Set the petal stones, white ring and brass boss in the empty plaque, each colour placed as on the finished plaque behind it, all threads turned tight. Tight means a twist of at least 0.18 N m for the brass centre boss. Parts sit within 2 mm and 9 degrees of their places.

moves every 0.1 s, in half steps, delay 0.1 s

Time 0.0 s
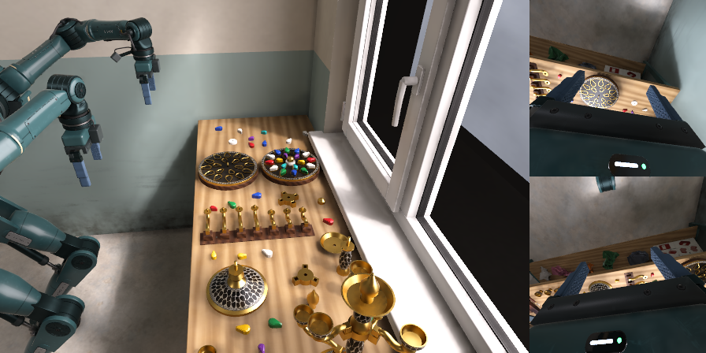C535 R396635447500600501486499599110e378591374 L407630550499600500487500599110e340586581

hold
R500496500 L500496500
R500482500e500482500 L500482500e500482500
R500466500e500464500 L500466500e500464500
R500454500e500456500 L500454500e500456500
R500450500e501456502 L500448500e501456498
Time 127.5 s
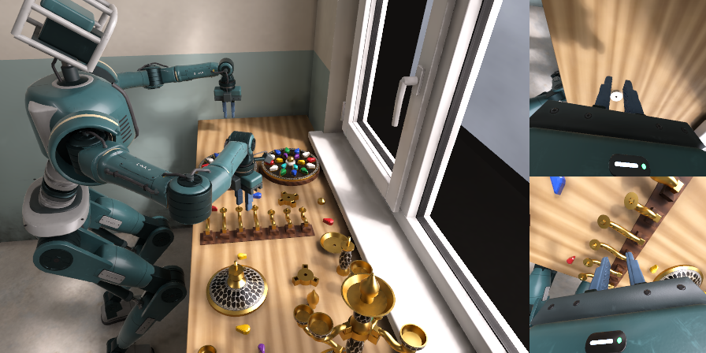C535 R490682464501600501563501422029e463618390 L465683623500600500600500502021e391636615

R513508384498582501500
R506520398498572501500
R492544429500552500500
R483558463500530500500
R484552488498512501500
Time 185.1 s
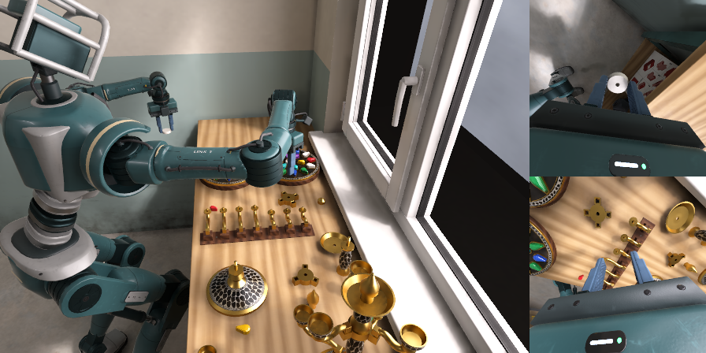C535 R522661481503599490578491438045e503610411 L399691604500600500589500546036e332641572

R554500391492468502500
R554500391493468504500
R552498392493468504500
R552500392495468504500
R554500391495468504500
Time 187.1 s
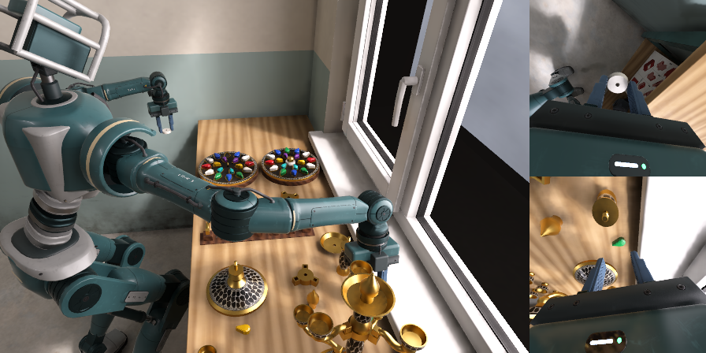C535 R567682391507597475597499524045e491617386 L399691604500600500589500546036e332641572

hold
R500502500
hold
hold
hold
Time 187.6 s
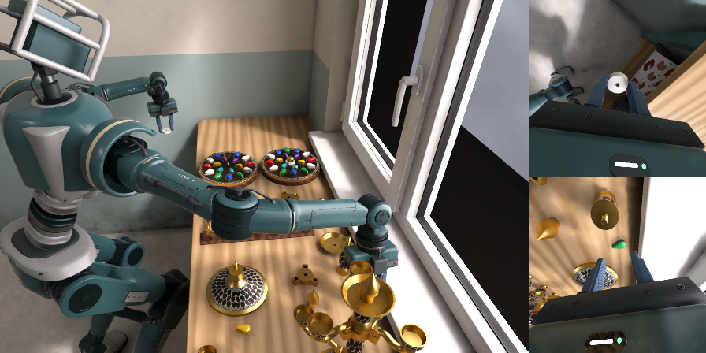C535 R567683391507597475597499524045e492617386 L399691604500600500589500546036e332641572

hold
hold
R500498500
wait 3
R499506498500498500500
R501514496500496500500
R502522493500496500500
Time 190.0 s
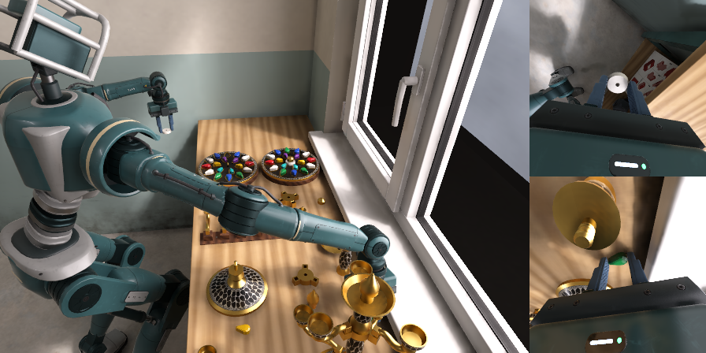C535 R569701387508597475596499527033e495620392 L399691604500600500589500546036e332641572

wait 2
R499496502500500500490
R499490502
R499480504
R498472507
R494460510
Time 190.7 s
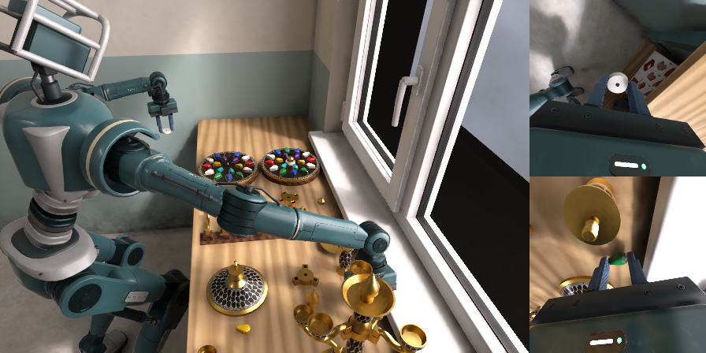C535 R569697388508597475596499527033e494619390 L399691604500600500589500546036e332641572

R493450512
R486442516
R474436518
R452436522
R433442527
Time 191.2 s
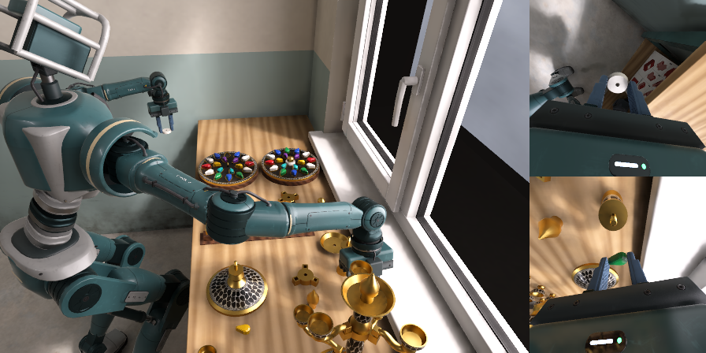C535 R562681392508597476596499527033e487617380 L399691604500600500589500546036e332641572

R421462543e457500452
R417486561e467504466
R417502573e479502479
R419510579e491500490
R420516583e501500498
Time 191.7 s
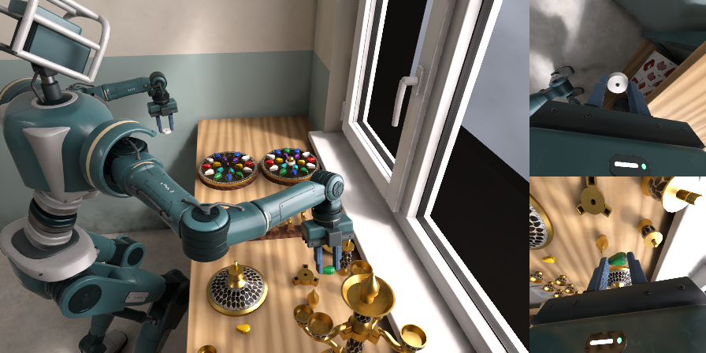C535 R540677409509597475596498527033e479617372 L399691604500600500589500546036e332641572

R420518583e508500506
R420516583e514500513
R422516583e520500519
R424516582e527500528
R423520580e533502534
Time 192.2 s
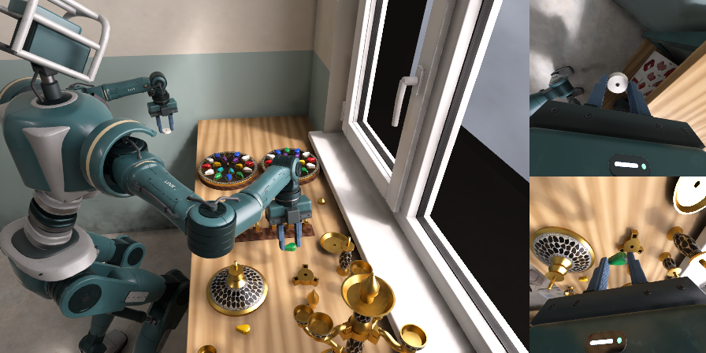C535 R518681431508597475596499527033e484617376 L399691604500600500589500546036e332641572

R436538566
R453558549
R475566528
R493562510502500499500
R498550501
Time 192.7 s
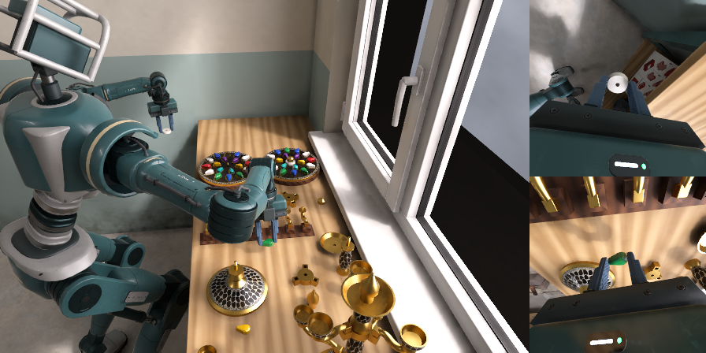C535 R507695442507597476596499527033e491618385 L399691604500600500589500546036e332641572

R500536500
R502522499
R500514500
R500506500
R500504500
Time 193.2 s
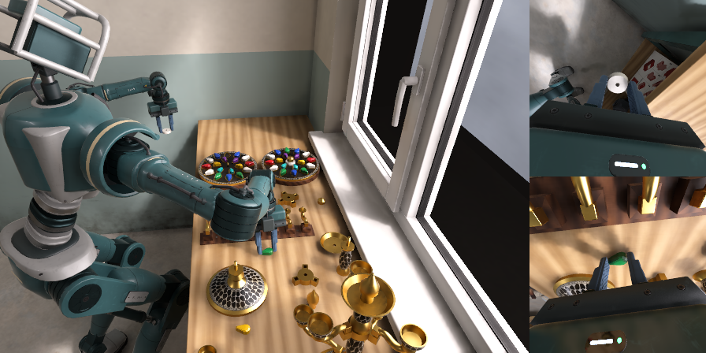C535 R507701442507597476596499527033e492619387 L399691604500600500589500546036e332641572

hold
hold
R500500500500500500510
hold
hold
hold
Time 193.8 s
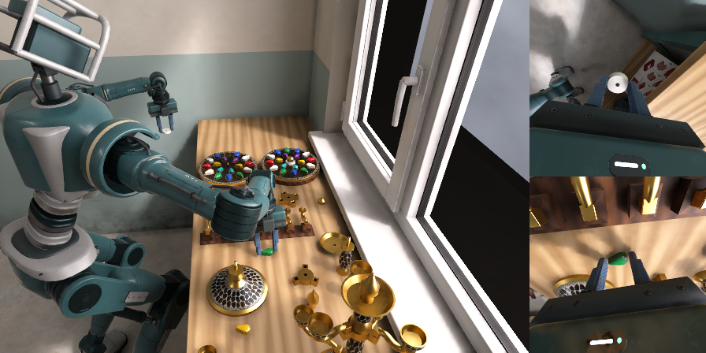C535 R507701442507597476596499527043e492619387 L399691604500600500589500546036e332641572

R500498500
R500490500
R500480500500498500500
R500474500501486504500
R501474498503470510491
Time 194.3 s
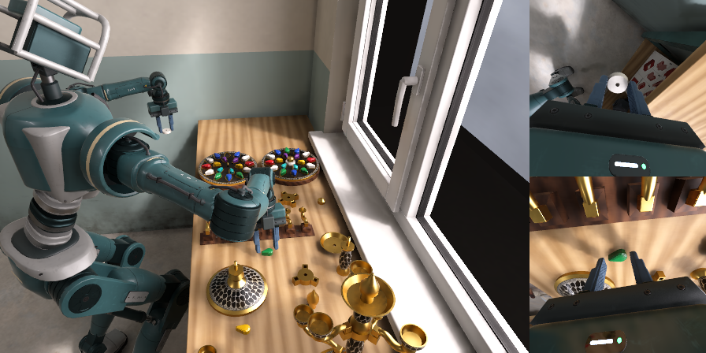C535 R507698442508597477595500531043e491618385 L399691604500600500589500546036e332641572

R500482500504446515500
R501490502507424519500
R499496502510412520500
R500496500510404520500
R501496502511400516500e479502477 Le500498500
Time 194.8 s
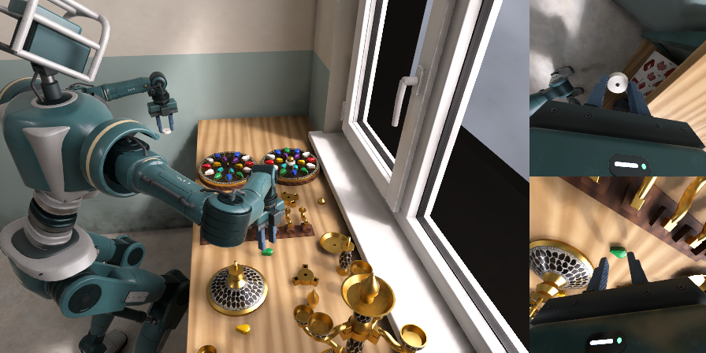C535 R507695443504599488551508586034e487616380 L399691604500600500589500546036e332641572

R500498500512400513500
R500498500512412511500
R502500499510428507500
R504504499507450504500
R505510496504470501500
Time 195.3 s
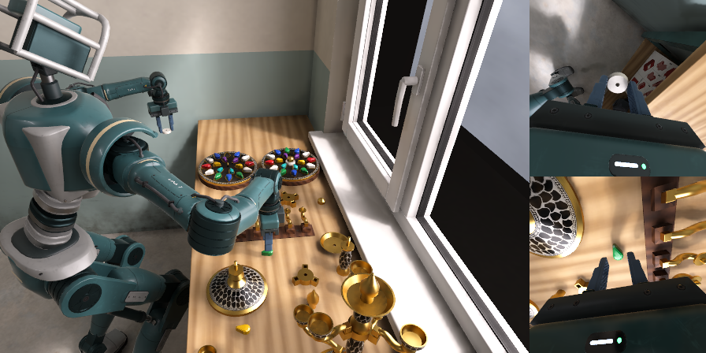C535 R508694443501600500479500598034e483616375 L399691604500600500589500546036e332641572

R506510498502488499500
R506508498500496500500
R504506499
hold
hold
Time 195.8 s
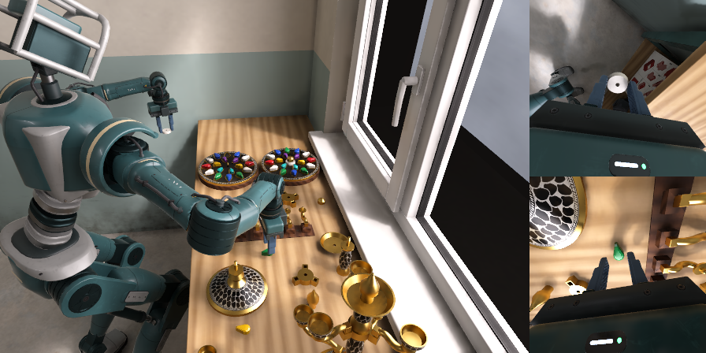C535 R509696442501600501473500596034e483616375 L399691604500600500589500546036e332641572

hold
R501510502
R499518502
R499522502
R501520502
R500514500500502500500
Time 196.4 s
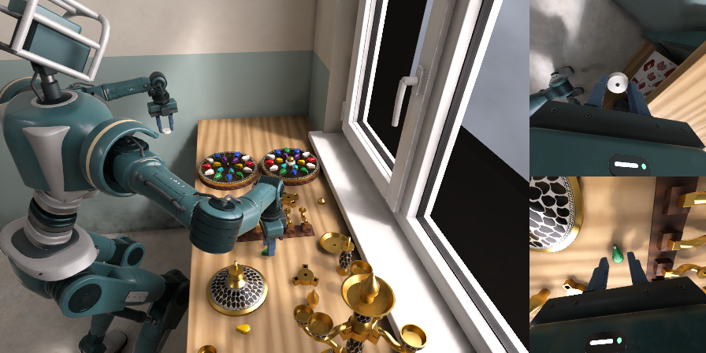C535 R509700443501600501473499596034e484616377 L399691604500600500589500546036e332641572

hold
R500502500
hold
R500500500500500500477
hold
hold
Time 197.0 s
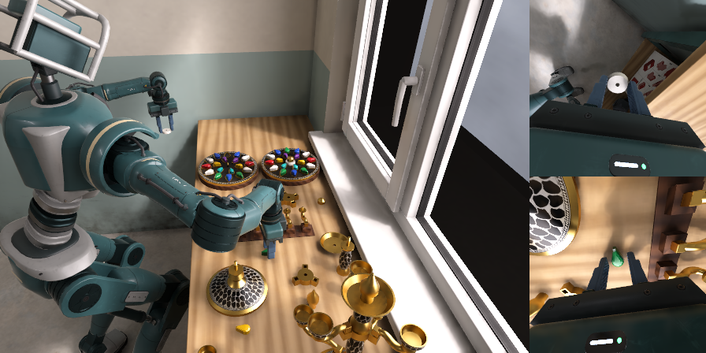C535 R509702443501600501474499597028e484616377 L399691604500600500589500546036e332641572

hold
hold
hold
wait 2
R500490500
R500476500
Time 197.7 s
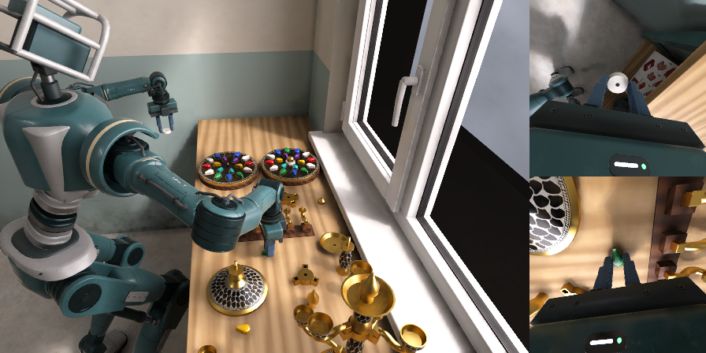C535 R509701443501600501474499597019e484616377 L399691604500600500589500546036e332641572

R500456500
R499438504500502500500
R492426523500510500500
R485424544501518502500
R477450573499528502500
